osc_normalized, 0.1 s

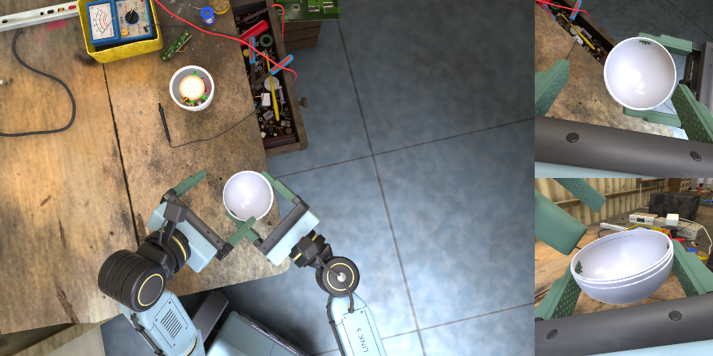R 481 268 191, 18 98 0, 96 -18 23, 84. L 449 297 235, 76 -15 -63, -19 -98 1, 106. Camera 454 202 1010, 9 7 -99, 53 -85 -1

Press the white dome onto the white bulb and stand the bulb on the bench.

[0.000, 0.000, 0.000, 0.000, 0.000, 0.000, -0.36, 0.034, 0.127, 0.001, -0.019, -0.071, -0.023, -0.98]
